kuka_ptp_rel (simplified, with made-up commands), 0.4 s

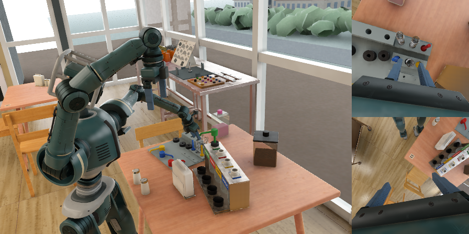R joints 155 7 -126 52 -27 115 -142, 406 -94 1466, 0 0 -100, 0 100 0, 110. L joints 70 102 -96 96 69 -49 -121, 326 650 949, 25 32 -92, 79 -61 0, 42. Torso joints 482. Base. Camera 788 -996 1804, -31 87 -38, 95 30 -8

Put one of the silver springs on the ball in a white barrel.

L: PTP_REL {A1 -1.11, A2 0.71, A3 -0.89, A4 -1.25, A5 4.06, A6 5.36, A7 -11.75}
